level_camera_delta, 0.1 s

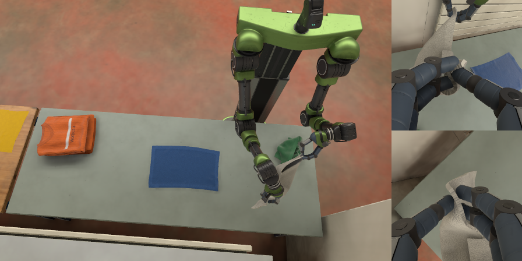R 394 1419 240, -2 97 -26, -77 15 63, 0, tips 0 -10 146, 12 7 148, -12 5 148. L 559 1294 438, -60 56 -57, -79 -28 55, 0, tips 0 4 140, 12 -6 144, -12 -6 144. Base. Camera 2599, 1 91 40, 100 -2 0

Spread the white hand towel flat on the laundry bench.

R484491509498501500500t500530483i500477487m500478488 L520523493512484497500t500486492i500514493m500514493 B500500500
